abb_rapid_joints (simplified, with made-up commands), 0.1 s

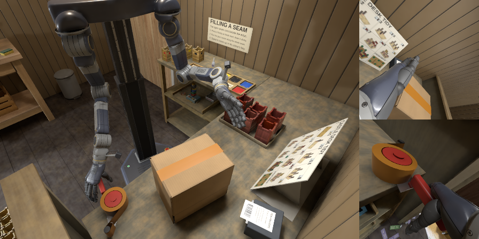R joints 21 -10 -5 79 -35 -32 59, 412 -341 -25, 18 0 -98, 64 -76 12, 96, tips 16 -11 123, 21 106 124, 4 105 126, -12 106 122, -27 101 104. L joints 69 18 -58 100 71 -44 50, 563 181 357, 43 -90 0, -88 -42 24, 30, tips 56 -104 74, 26 -143 97, 4 -153 102, -18 -145 98, -40 -123 85. Torso joints 744. Base. Camera 1026 -215 862, -66 32 -67, 47 88 -3
T_ROB_R: MoveAbsJ [20.9,-9.8,-5.0,79.0,-34.9,-32.5,59.3], v10, fine, tool0;
T_ROB_R: g_MoveTo 96.0;
T_ROB_R: Set_thumb [16.3,-11.4,123.3];
T_ROB_R: Set_index [21.4,105.7,124.1];
T_ROB_R: Set_middle [4.2,105.0,125.6];
T_ROB_R: Set_ring [-12.3,105.9,121.7];
T_ROB_R: Set_little [-27.1,100.6,104.2];
T_ROB_L: MoveAbsJ [68.7,17.7,-58.1,100.2,70.7,-44.1,49.6], v10, fine, tool0;
T_ROB_L: g_MoveTo 29.6;
T_ROB_L: Set_thumb [55.7,-103.7,74.1];
T_ROB_L: Set_index [26.5,-143.2,96.7];
T_ROB_L: Set_middle [4.3,-153.3,102.0];
T_ROB_L: Set_ring [-17.6,-144.6,97.9];
T_ROB_L: Set_little [-39.8,-123.0,84.8];
Set_torso [743.6];
Set_base [0.0,0.0,0.0];

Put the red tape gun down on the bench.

T_ROB_R: MoveAbsJ [20.7,-10.2,-4.8,81.0,-33.6,-33.7,57.8], v80, fine, tool0;
T_ROB_R: Set_thumb [15.1,-12.0,123.5];
T_ROB_R: Set_index [21.7,105.2,124.3];
T_ROB_R: Set_middle [4.2,105.4,125.5];
T_ROB_R: Set_ring [-12.2,106.6,121.5];
T_ROB_R: Set_little [-27.9,104.3,101.9];
T_ROB_L: g_MoveTo 29.7;
T_ROB_L: Set_thumb [56.0,-104.0,74.1];
T_ROB_L: Set_index [26.2,-143.0,96.9];
T_ROB_L: Set_middle [4.4,-153.5,101.9];
T_ROB_L: Set_ring [-17.6,-144.7,97.7];
T_ROB_L: Set_little [-39.8,-123.0,84.7];
Set_base [-0.1,-0.1,0.0];
